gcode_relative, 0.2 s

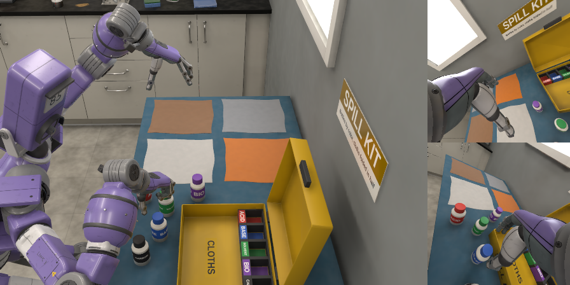R 438 -181 955, 0 0 -100, 82 57 0, 71, tips 15 3 124, 24 87 126, 6 91 125, -10 40 66. L 534 24 1213, 0 0 -100, -100 0 0, 96, tips 15 12 123, 21 -106 124, 4 -106 125, -13 -107 122. Base. Camera 377 -1040 1838, 21 76 -62, 96 -27 0

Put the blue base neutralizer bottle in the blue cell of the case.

T1 G91 G1 X0.9 Y-0.3 Z-16.2 A0.0 B0.0 C0.0 S57.0
T1 M100 (thumb) 0.0 2.5 -0.1
T1 M100 (index) 0.0 0.1 0.0
T1 M100 (middle) 0.0 -1.2 0.0
